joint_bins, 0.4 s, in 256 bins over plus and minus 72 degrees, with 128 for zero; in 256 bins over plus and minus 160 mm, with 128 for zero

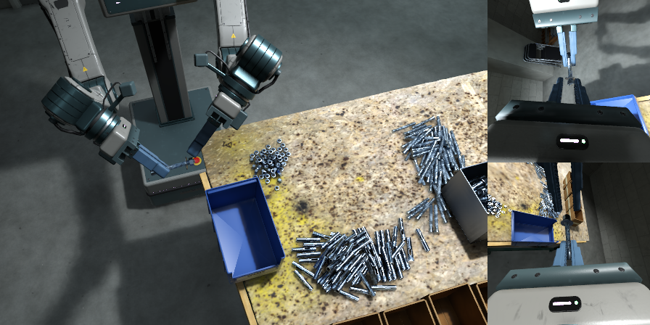R joints 62 -6 81 33 -98 101, 787 -60 1278, 52 61 -59, 77 -4 64, 8. L joints 65 -9 77 39 -99 89, 774 12 1304, 42 -73 -54, -67 16 -72, 22. Torso joints 800. Camera 1210 -16 1999, -48 14 -87, 27 96 0

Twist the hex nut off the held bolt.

128 128 128 128 128 128 0 128 130 122 139 133 77 51 128
